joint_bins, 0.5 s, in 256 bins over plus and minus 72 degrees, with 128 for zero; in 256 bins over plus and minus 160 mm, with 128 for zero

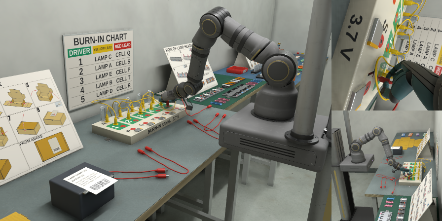R joints -8 53 -24 109 0 -40 -44, 580 -160 54, 41 -70 -59, 87 49 1, 0, tips 13 32 90, 15 52 92, 5 38 52. Torso joints 585. Base. Camera -182 1059 499, 51 -80 -32, -84 -54 2

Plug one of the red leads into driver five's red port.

128 129 128 128 129 127 128 0 128 128 128 128 128 128 128 128 128 128 128 128 128
